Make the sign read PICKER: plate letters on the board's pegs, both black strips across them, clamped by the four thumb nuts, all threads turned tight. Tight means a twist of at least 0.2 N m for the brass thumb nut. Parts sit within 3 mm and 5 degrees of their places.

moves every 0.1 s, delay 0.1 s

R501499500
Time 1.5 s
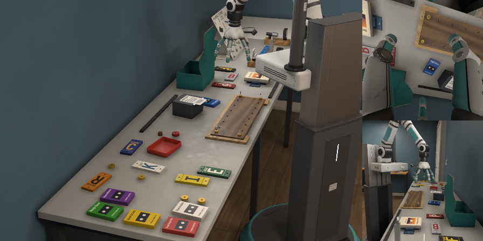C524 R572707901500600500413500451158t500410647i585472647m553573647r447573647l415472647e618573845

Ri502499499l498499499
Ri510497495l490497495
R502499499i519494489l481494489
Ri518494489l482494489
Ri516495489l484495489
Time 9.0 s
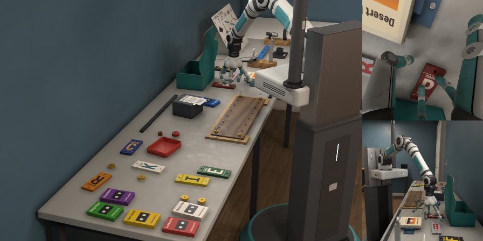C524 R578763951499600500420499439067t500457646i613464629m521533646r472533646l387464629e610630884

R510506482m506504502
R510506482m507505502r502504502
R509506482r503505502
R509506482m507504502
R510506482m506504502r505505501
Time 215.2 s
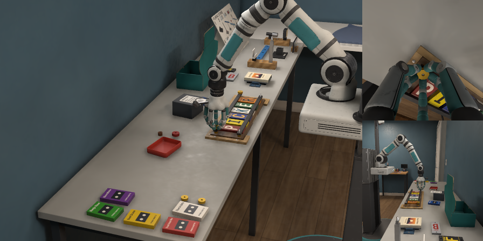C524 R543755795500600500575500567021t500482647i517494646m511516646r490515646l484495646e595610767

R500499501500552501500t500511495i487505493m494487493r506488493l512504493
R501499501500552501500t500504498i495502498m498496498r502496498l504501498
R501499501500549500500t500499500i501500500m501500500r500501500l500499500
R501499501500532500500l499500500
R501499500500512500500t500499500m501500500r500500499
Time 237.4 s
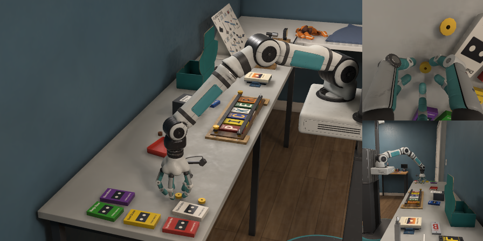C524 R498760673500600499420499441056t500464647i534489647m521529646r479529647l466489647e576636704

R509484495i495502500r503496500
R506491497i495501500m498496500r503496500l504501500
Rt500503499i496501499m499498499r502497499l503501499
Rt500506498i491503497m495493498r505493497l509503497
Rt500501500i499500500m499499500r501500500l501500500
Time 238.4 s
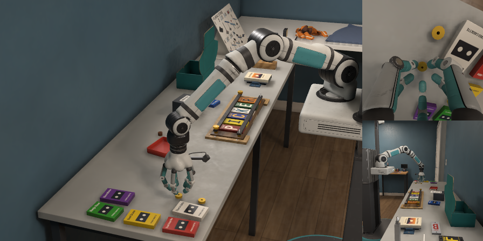C524 R500759671500600501415501447042t500471647i528491647m517523647r483523647l473491646e576637703

R502513501500505501500t500505500i495501500m497496500r503496500l504502500
R501509501t500505500
R501504501t500505500i495502500m497496500r504496500l505501500
Rt500505500i495502500m497496500r504496500l505501500
Rt500505500i495502500m497496500r503496500l505501500
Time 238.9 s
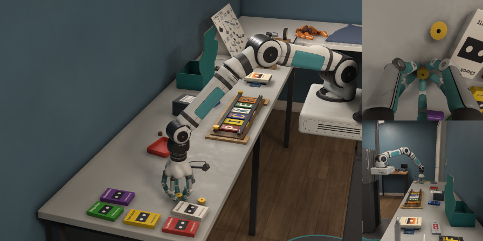C524 R500765672500600501412500452032t500477647i523493647m514519647r486519647l477493647e575639702

Rt500505500i494502500m497496500r503495500l505502500
Rt500505500i494502500m497496500r503495500l505502500
Rt500500499i494502500m500499500r501499500l505502500
Rt500502499i497501499m499498499r502498499l501500500
Rt500507497i491503495m495492496r506492495l507502496
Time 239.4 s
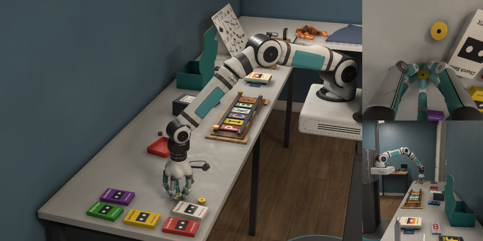C524 R500765672499600501412500452024t500480647i518494648m512517648r488516648l482494648e575639702

Rt500512494i485505490m490486491r510486490l514504491
Rt500514492i480506487m488483488r513482487l519506488
Rr512483488l518506489
Rt500513493m490484489l517506490
R501494500i481506489
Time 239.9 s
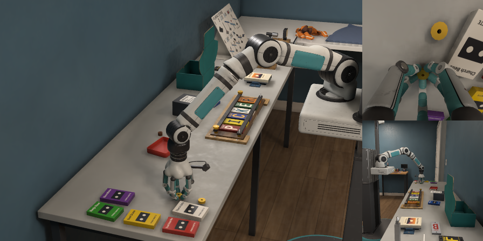C524 R500765672500600501412500452021t500482646i517495647m510516646r489515647l484494646e575639702

R501486500499500500500
R502474503499498500500
R504461507500495500500
R511456518500489500500
R521461534500483499500
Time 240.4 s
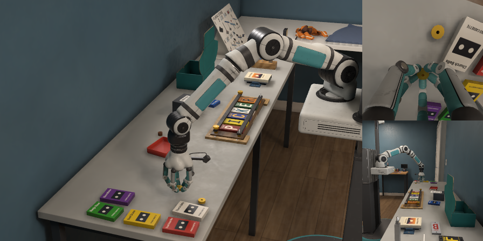C524 R501752674499600500415499447021t500482646i517495647m510516646r489515647l484494646e580627706

R528473547500478499500
R531487553500476500500m491483490r511483489l516507490
R533497555500475500500
R534500555500474500500
R534499556500474499500
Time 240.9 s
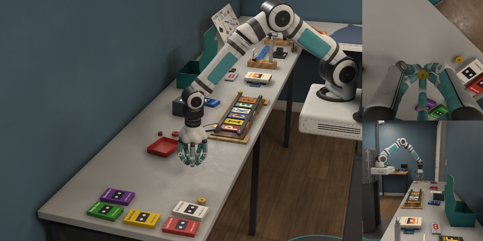C524 R517743700500600499445499416021t500482646i517495647m511516647r489515647l484495646e590608720

R534499556501475499500
R533499556501475500500
R533499556501474500500
R534499556501474500500
R534499556500474500500
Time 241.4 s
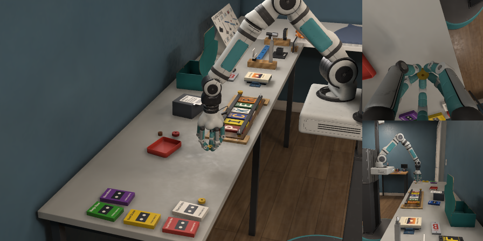C524 R535743730500600499491499400021t500482646i517495647m511516647r489515647l484495646e598599734

R533499555500474500500
R533500555501475500500
R534500556501475500500
R534499556501474500500
R532499554501475500500
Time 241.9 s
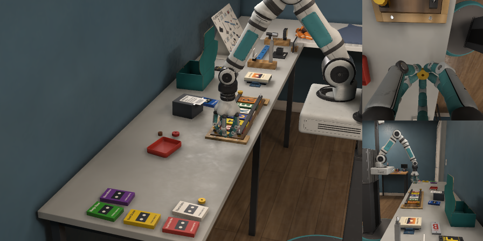C524 R554744760500600499538499407021t500482646i517494647m511516647r489515647l484495646e607594748

R530499552501476500500
R526499544501480500500
R519499532501485500500
R511500519501491500500
R505500508
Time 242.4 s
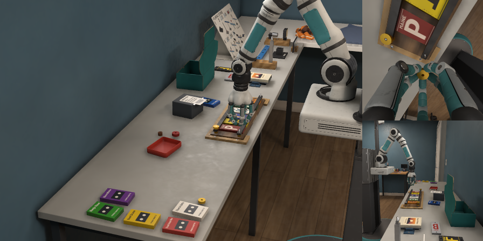C524 R568743783500600499568500427021t500482646i517494647m511516647r489515647l484495646e613593758

hold
R501499500500500499500
hold
hold
R500506503i481507488m491482489r510483489
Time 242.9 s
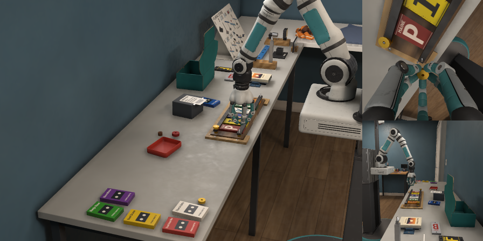C524 R568744784501600499569499428021t500482646i517494647m511516647r489515647l484495646e613593758

R499513505500501501500
R499517506500502501500
R500517505
R501514503
R501509501501500500500
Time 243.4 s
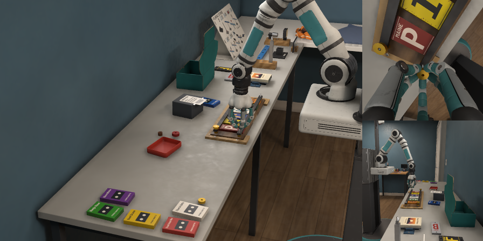C524 R568752786500600499568500427021t500482646i517495647m511515647r489515647l484495646e607598763

hold
hold
hold
hold
R501500500
hold
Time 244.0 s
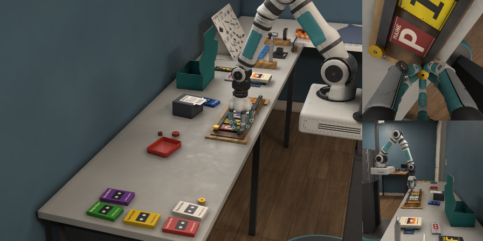C524 R568753786500600500568500427021t500482646i517495647m511515647r489515647l484495646e606599763

R501500500
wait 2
R501501500
R501502500
R501503500
R501503500499504500500
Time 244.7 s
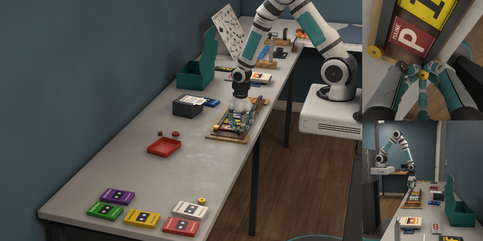C524 R568754786500600500568500427021t500482646i517494647m511515647r489515647l484495646e605600763

R502501499499522500500
R502501499500541500500
R502501499500550500500
R502501499500552500500
R501501499500553500500t500513494i481509488m490484489r509482490l517506490
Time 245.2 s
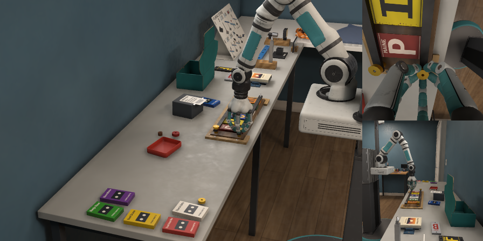C524 R568755787500600500514500401021t500482646i517494647m511515646r490515647l483495646e605600763

R501501499499553500500
R501501499499552500500
R501501499500552500500
R501501499500552500500
R501501499499553500500
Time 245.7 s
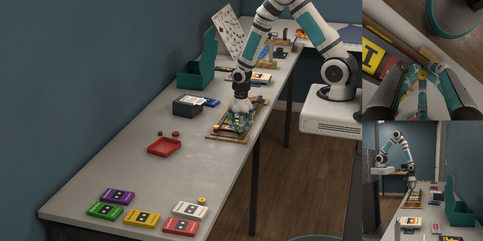C524 R568755786500600500426500433021t500481647i517494647m511515646r489514647l483494646e605600763

R501501499499553500500
R501501499499552500500
R501501499500552500500
R501501499500553500500
R501501499499553500500
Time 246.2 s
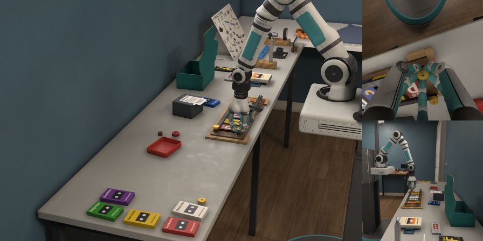C524 R568755786500600500403500524021t500482647i517494647m511515646r489515647l483494646e605600763

R501501500499552500500
R501501500500552500500
R501501499500552500500
R501501499500552500500
R501501500500553500500
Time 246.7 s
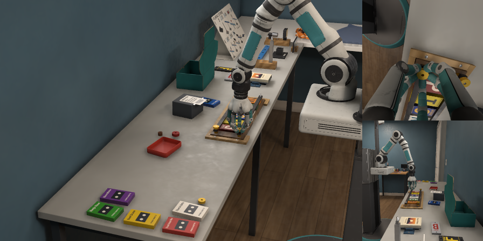C524 R568755786500600500466500594021t500482647i517495647m510515646r489515647l483494646e605600763

R501501500500553500500t500513493m492483490r510482489
R501501500500552501500
R501501500500552501500
R501501500500553500500
R501501500500553500500
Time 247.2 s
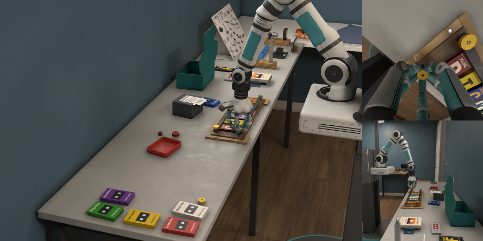C524 R568755786500600500559500581021t500482647i517495647m511515646r489515647l483494646e605600764

R501501500500552500500
R501501500500552500500t500512494i483507490m492485491r509484490l516506491
R501501500500553500500t500505497i492503496m497493496r504492496l507503496
R502501500500552500500t500499500i500501500m500500501r500500501l500500501
R502501500500539500500i501500500m500501500r499500500l499500500
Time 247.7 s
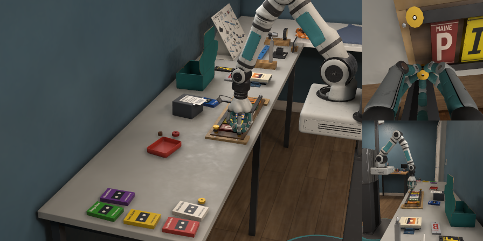C524 R568755786500600500600500496022t500481647i517494647m511516647r489515647l483494646e605600764

R501501500500518500500m500501500r499500500
Rt500500499i500500499m500501499r499500499l499500499
Rt500498499i501500499m501501499r499501499l498499499
Rt500494499i506498499m504504499r496505499l494498499
R502500500500497500500t500494500i507498499r496505499l495498500
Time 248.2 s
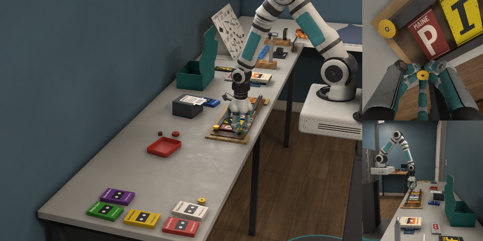C524 R568755786500600500596500471026t500479646i519494647m512517646r488517647l481494646e605600764

R501500500500485500500t500497501i505499500m502503501r498503500
R501499500500471501500i502500501m500501501
R501499500500460501500t500501500i499500501
R501499500500452500500i499500500
R501499500500449500500
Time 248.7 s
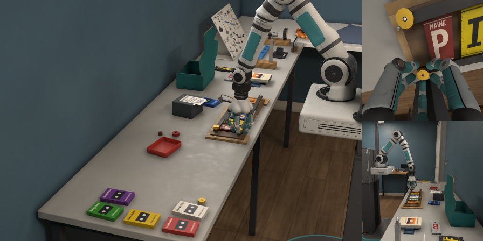C524 R568755786500600500596500529034t500475647i524492647m515521647r485521647l476492646e605600764

R501499500500449500500
R501499500500449500500
R501499500500448500500
R501500501500448500500
R501500501500449500500
